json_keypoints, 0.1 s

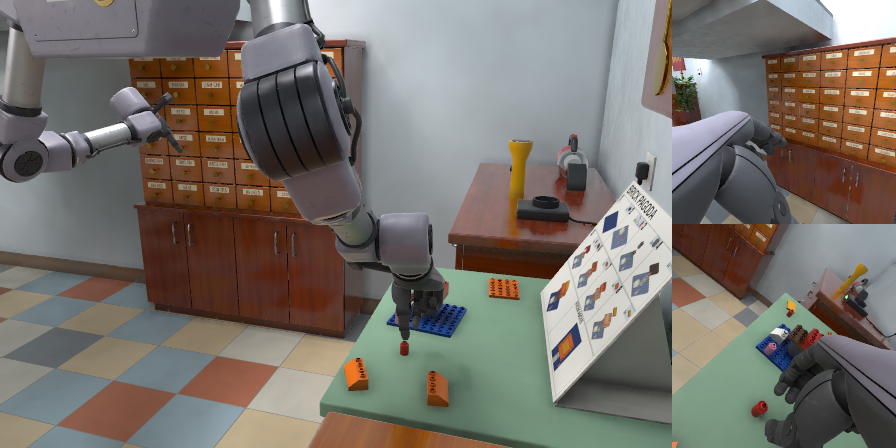R 184 -380 62, 3 0 -100, 99 15 3, 26, tips 15 26 124, 22 67 125, 5 67 125, -11 40 66, -27 37 60. L 511 435 294, 66 -9 -75, -46 -83 -30, 96, tips 15 12 123, 26 -105 124, 5 -106 125, -16 -106 122, -40 -102 103. Base. Camera -622 -661 496, 85 44 -29, 46 -89 -1
{"right": {"points": [180.2, -380.6, 181.5, 161.1, -383.6, 60.9, 206.3, -376.6, 62.2], "thumb": [15.0, 26.2, 124.1], "index": [22.2, 66.9, 125.4], "middle": [5.0, 66.9, 124.9], "ring": [-11.3, 40.2, 66.1], "little": [-27.0, 37.3, 59.6]}, "left": {"points": [432.1, 446.8, 383.2, 484.1, 387.2, 275.9, 538.0, 483.7, 311.2], "thumb": [15.0, 12.0, 123.1], "index": [25.9, -105.4, 124.4], "middle": [5.0, -106.2, 125.3], "ring": [-16.1, -106.4, 121.7], "little": [-39.7, -102.0, 103.2]}, "base": [0.0, 0.0, 0.000]}

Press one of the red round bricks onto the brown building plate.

{"right": {"points": [188.9, -374.4, 158.5, 169.8, -377.4, 37.8, 215.1, -370.3, 39.2], "thumb": [14.9, 26.0, 124.2], "index": [21.9, 67.1, 125.4], "middle": [5.0, 67.1, 124.9], "ring": [-11.3, 40.9, 66.2], "little": [-26.9, 38.1, 59.8]}, "left": {"points": [432.4, 447.5, 383.6, 484.5, 388.0, 276.3, 538.3, 484.5, 311.6]}}
